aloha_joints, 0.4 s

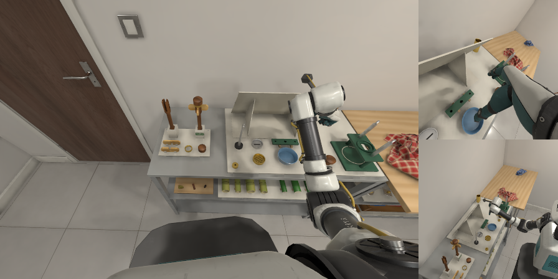R joints 23 29 101 -5 -102 72, 484 -473 225, 19 4 -98, 23 -97 0, 96, tips 15 -12 123, 24 105 124, 6 106 125, -10 40 66, -21 39 60. Torso joints 410. Base. Camera 69 -13 705, 60 -6 -79, -10 -99 0
[0.398, 0.501, 1.761, -0.090, -1.784, 1.260, 1.00, 0.015, -0.012, 0.123, 0.024, 0.105, 0.124, 0.006, 0.106, 0.125, -0.010, 0.040, 0.066, -0.021, 0.039, 0.060, 0.410, 0.000, 0.000, 0.000]

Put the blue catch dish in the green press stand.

[0.161, 0.392, 1.798, -0.210, -1.612, 1.451, 1.00, 0.015, -0.012, 0.123, 0.023, 0.106, 0.124, 0.006, 0.106, 0.125, -0.010, 0.040, 0.066, -0.021, 0.039, 0.060, 0.410, 0.000, 0.000, 0.000]
